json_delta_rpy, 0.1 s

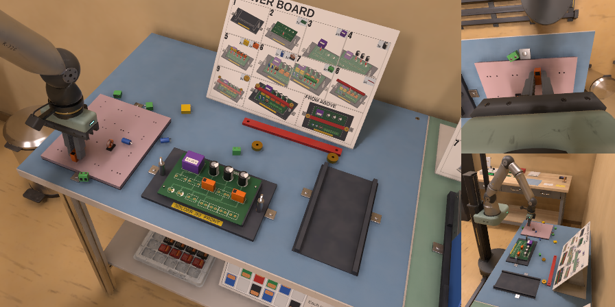R 438 -76 19, -13 -1 -99, -5 100 0, 12. Base. Camera -4 -616 760, 61 22 -76, 40 -91 6

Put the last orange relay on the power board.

{"arm": {"position": {"x": 0.2, "y": -0.4, "z": 3.5}, "grip": 0.00}}
